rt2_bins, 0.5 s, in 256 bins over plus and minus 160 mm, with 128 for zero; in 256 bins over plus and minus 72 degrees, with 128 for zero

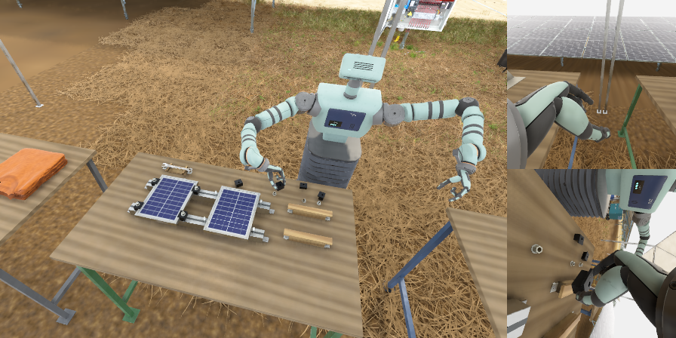R 566 -269 113, 49 48 -73, -70 71 0, 19, tips 13 16 104, 12 59 105, 5 38 53. L 525 401 193, 29 -64 -71, -91 -42 1, 34, tips 13 -7 105, 13 -71 105, 5 -36 63. Base. Camera 1355 -247 966, -70 -13 -70, -21 98 3

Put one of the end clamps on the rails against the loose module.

0 127 127 128 128 128 128 242 128 128 128 128 128 128 128 128 128 127 127 129 128 128 128 145 128 128 128 128 128 128 128 128 128 112 68 139
